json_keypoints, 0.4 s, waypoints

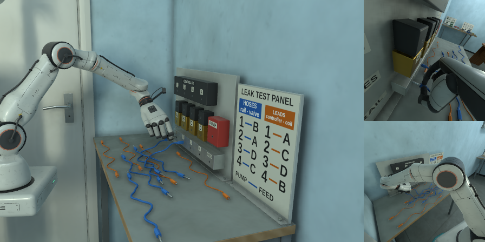R 659 280 37, 31 8 -95, 26 -97 0, 0, tips 25 53 155, 29 78 157, 10 65 88, -14 62 79, -32 59 72. Base. Camera 545 -1131 436, 12 97 -21, 99 -12 2
{"arm": {"points": [622.2, 270.9, 151.1, 656.9, 289.9, 37.4, 662.0, 270.5, 37.5], "thumb": [24.8, 52.5, 154.7], "index": [29.2, 77.5, 157.2], "middle": [9.6, 64.8, 88.0], "ring": [-14.4, 61.6, 78.9], "little": [-31.6, 59.4, 71.7]}, "base": [0.0, 0.0, 0.000]}

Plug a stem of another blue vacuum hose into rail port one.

{"arm": {"points": [626.2, 271.8, 151.0, 661.0, 291.3, 37.4, 666.3, 272.1, 37.5], "thumb": [29.1, 73.7, 142.6], "index": [30.3, 56.4, 143.1], "middle": [9.6, 63.8, 89.0], "ring": [-14.6, 61.7, 78.8], "little": [-30.9, 59.4, 71.9]}, "base": [-0.2, -0.6, 0.000]}
